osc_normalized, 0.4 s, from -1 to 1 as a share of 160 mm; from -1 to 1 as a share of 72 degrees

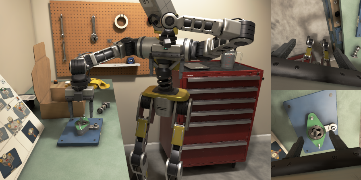R 542 -221 87, 0 0 -100, -43 90 0, 72. L 402 103 267, 0 0 -100, 0 -100 0, 110. Base. Camera 1230 305 472, -88 -36 -31, -38 93 1

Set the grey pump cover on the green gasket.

[-0.308, -0.333, 0.185, -0.001, 0.001, 0.154, -0.24, 0.000, 0.000, 0.000, 0.000, 0.000, 0.000, -1.00, 0.000, 0.000, 0.000]
